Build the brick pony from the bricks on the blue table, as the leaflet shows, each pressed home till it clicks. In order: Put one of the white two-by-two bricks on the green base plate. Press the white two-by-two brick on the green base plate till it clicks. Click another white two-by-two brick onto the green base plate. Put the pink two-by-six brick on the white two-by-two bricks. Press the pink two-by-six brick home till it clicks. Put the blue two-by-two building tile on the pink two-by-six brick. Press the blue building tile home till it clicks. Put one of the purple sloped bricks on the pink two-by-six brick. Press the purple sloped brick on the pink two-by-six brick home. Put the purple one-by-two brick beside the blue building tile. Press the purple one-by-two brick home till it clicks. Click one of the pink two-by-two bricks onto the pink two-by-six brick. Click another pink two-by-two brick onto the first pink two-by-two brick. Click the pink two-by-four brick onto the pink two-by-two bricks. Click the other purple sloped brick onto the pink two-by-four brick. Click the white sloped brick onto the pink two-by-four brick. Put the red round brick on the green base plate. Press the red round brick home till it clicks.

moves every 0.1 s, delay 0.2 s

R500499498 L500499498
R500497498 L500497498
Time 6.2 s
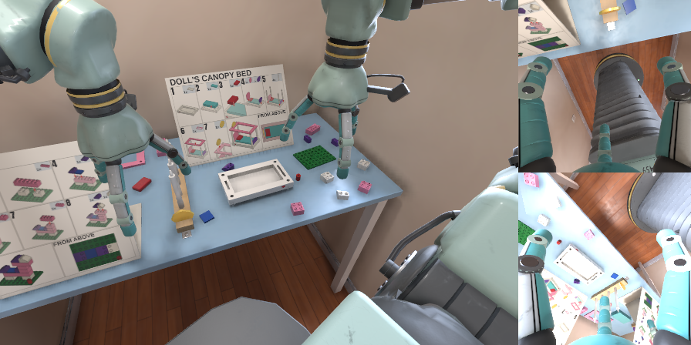C541 R530568348500600500421500438142t500418647i571541647m429541647e592502315 L447575325500600500578500562142t500582647i571459647m429459647e404520269 E462541

R500492498e498493502 L500492498e501494501
R500484499e498485502 L500484498e501487501
R500475499e498477502 L500476498e501478501
R500468498e498471501 L500468498e502472501
R500465498e498469500 L500465499e502469501
R500464498e498468500 L500464499e503468501
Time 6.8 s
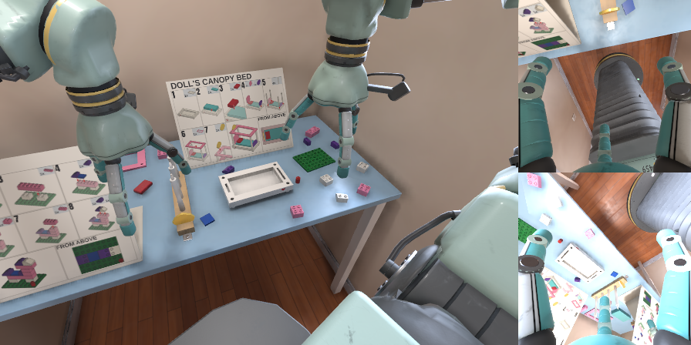C541 R530568348500600500421500438142t500418647i571541647m429541647e592503315 L447575324500600500578500562142t500582647i571459647m429459647e404521268 E462541

R500467498e498469501 L500467499e502470501
R500468498e498470502 L500469498e501471501
R500470498e498471503 L499470498e501472501
R500470499e498471503 L499471498e501472501
R500470498e498471502 L499470498e501472501
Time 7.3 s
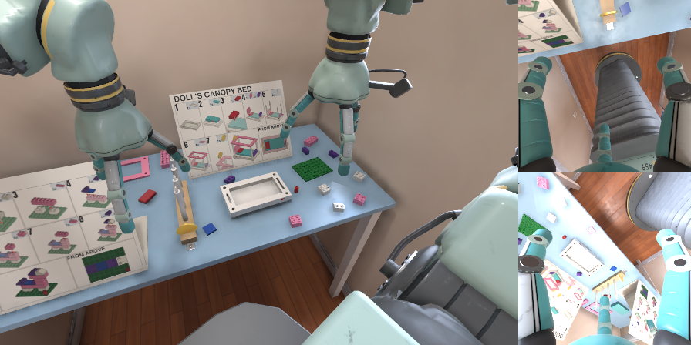C541 R530566348500600500421500438142t500418647i571541647m429541647e592502315 L447573325500600500578500562142t500582647i571459647m429459647e405520268 E462541

R500470498e498471502 L500471498e501472502
R500470498e498471502 L500470498e501472502
R500470498e498471503 L500470498e501472502
R500472498e499472504 L500472498e501473502
R500476498e499474505 L500476498e500476503
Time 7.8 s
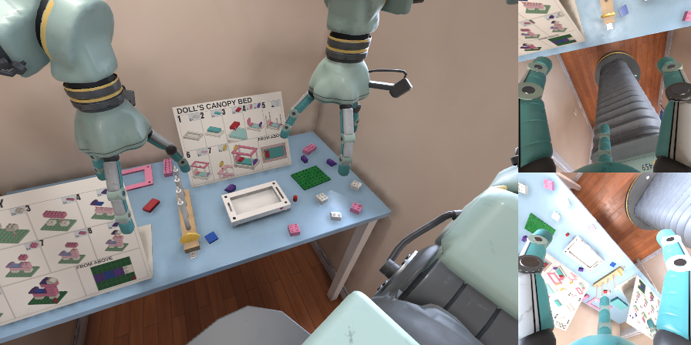C541 R530566348500600500421500438142t500418647i571541647m429541647e592502314 L447573324500600500578500562142t500582647i571459647m429459647e405520268 E462541

R500483498e499482505 L500484499
R500491499
hold
L500498498
hold
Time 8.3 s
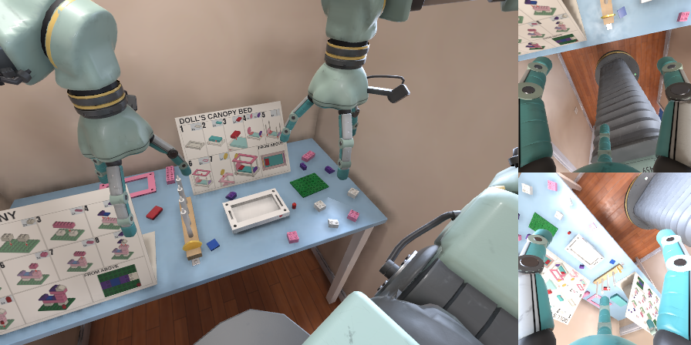C541 R530569348500600500421500438142t500418647i571541647m429541647e592503315 L447576325500600500578500562142t500582647i571459647m429459647e404521269 E462541

hold
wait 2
E508501
E530505
E561511
E595517
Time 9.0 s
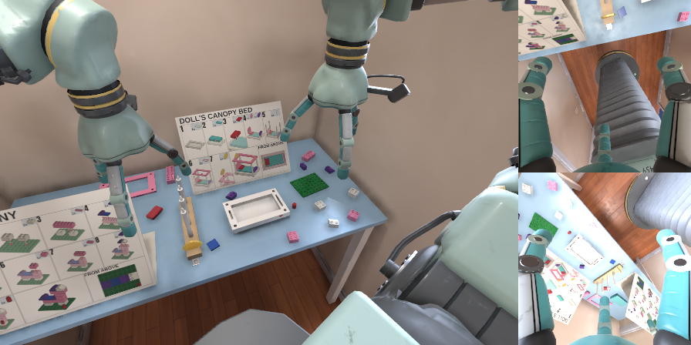C541 R530568347500600500421500438142t500418647i571541647m429541647e593502315 L448575325500600500579500562142t500582647i571459647m429459647e404521269 E462541

E625522
R499498498 E646526
E657528
E655528
E642525
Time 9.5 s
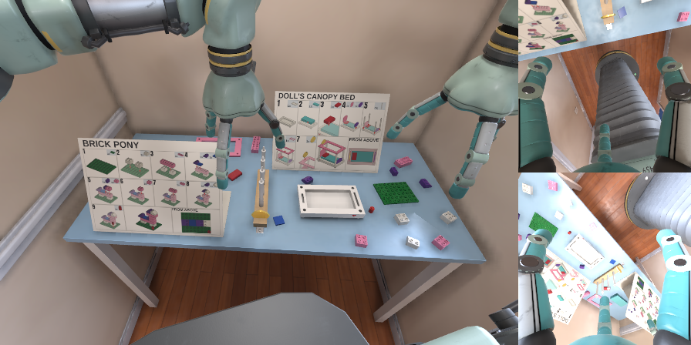C546 R580567320500600500402500481142t500418647i571541647m429541647e621501263 L496574338500600500598500519142t500582647i571459647m429459647e432519308 E489546

E618521
E586515
hold
hold
hold
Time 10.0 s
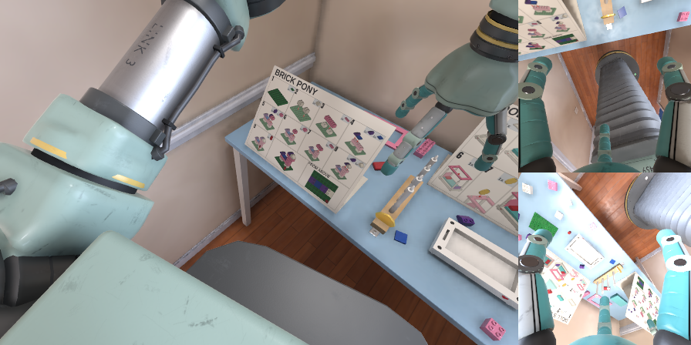C553 R618564247500600500413500549142t500418647i571541647m429541647e612498177 L566571315500600500587500451142t500582647i571459647m429459647e498517333 E529553

hold
hold
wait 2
R494510485497500503500t500506500i495497500m505497500 L498496508500492500500t500494500i495503500m505503500
R490522470495501506500t500512500i490494500m510494500 L498494517500483500500t500488500i489506500m511506500
R485535456492501509500t500511500i490494500m510494500 L498493528500473500500t500489500i490506500m510506500
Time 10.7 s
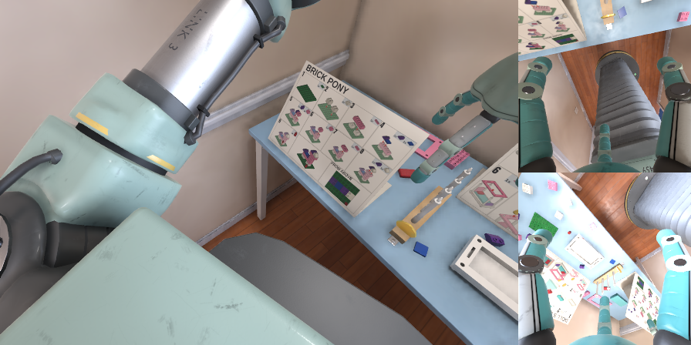C554 R619564237500600500417500556142t500418647i571541647m429541647e607498168 L572571309500600500583500444142t500582647i571459647m429459647e506516333 E534554

R482541451491502511500t500509499i491495499m509495499 L499494535500466499500t500491500i491505500m509505500
R479546449489502512500t500506500i491495500m509495500 L499495539500463499500t500494500i490506500m510506500
R477550449488502513500t500505500i490495500m510495500 L498496542500461500500t500495500i490506500m510506500
R474554451487502513500t500506500i490494500m510494500 L498497543500461500500t500495500i491505500m509505500
R471557454486501514500t500507500i490494500m510494500 L498498542500461500500t500493500i490505500m510506500
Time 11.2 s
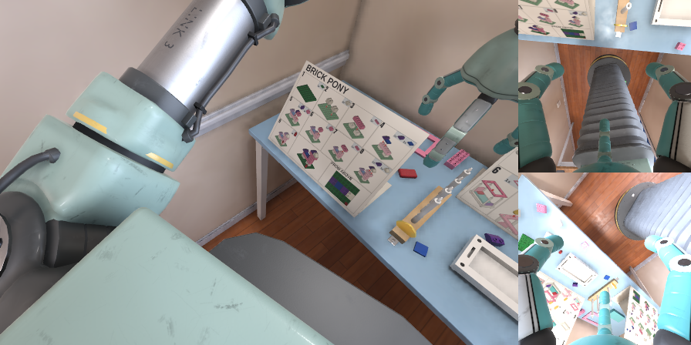C554 R614576223489599491419496558115t500433647i556533647m444533647e608506159 L572570319500600500597500474116t500567647i557467647m443467647e503516335 E534554

R469561459486502514500t500508500i490494500m510494500 L498499539501464500500t500492500i490506500m510506500
R467563464486502514500t500508500i490494500m510494500 L498499533501469500500t500492500i490506500m510506500
R465565470486502514500t500508500i490494500m510494500 L498499523501479500500t500492500i490506500m510506500
R464567475486502514500t500508500i495497500m505497500 L498498512500488500500t500491500i490506500m510506500
R465568478487502513500t500508500i496497500m504497500 Lt500491500i490506500m510506500
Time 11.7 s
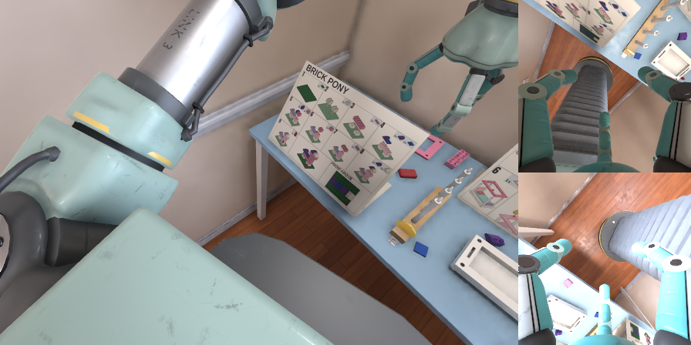C554 R604599205470592475421491561085t500444647i541524647m458524647e612516156 L572569335500600500597500523086t500556647i542476647m458476647e502518336 E534554

R466570480487502512500t500511500i496498500m504498500 Lt500489500i495503500m505503500
R468572482488502511500t500501500i498499500m502499500 Lt500488500i496503500m504502500
R469574485489502510500t500509498i486492496m514492496 Lt500488500
R471576487490502508500t500504500i499499500m501499500 L498499499t500492498i487507496m513507496
R473578489491502507500t500505500 Lt500497500i499500500m501501500
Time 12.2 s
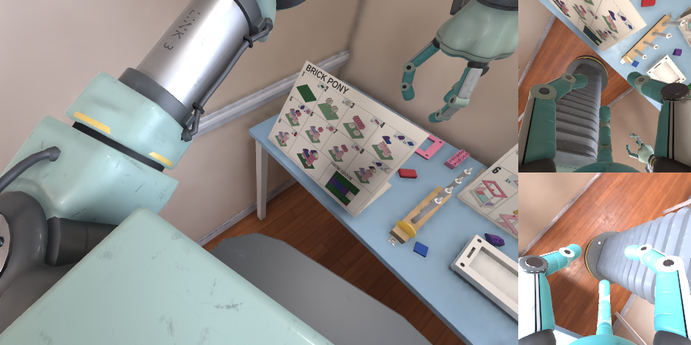C554 R591626196454579461425488565065t500457647i534520647m466520647e622541160 L572569338500600500594500534058t500541647i530482647m470483647e502518336 E534554

R476581490491502506500t500502501 Lt500499500
R478584492493501504500
R479587494494501503500i501501500m499501500 L498499500t500499500
R479589495495501501500 Lm499499500
R477590494496501499500
